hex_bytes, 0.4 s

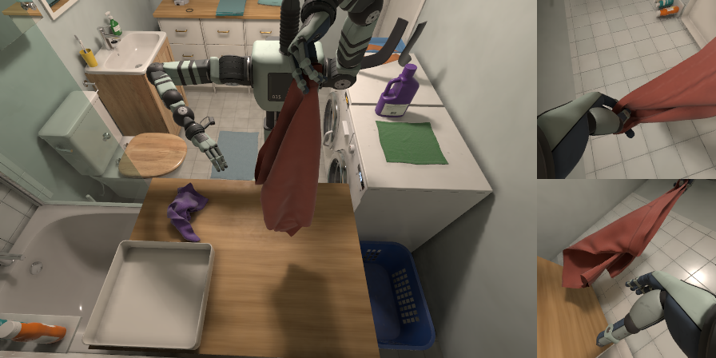R -168 662 540, 34 83 -44, 52 -56 -65, 81, tips 13 -11 103, 17 86 105, 3 89 105, -11 90 102. L 90 273 415, 38 59 -71, 81 17 57, 0, tips 20 -59 94, 16 -69 108, 5 -28 99, -10 -56 103. Base. Camera 1821, 0 81 58, 100 0 0

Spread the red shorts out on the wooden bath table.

80080080080080080000080080080080080080080080080080080080080D79084D782723994FFF800800800800800800800800800800800800800800800
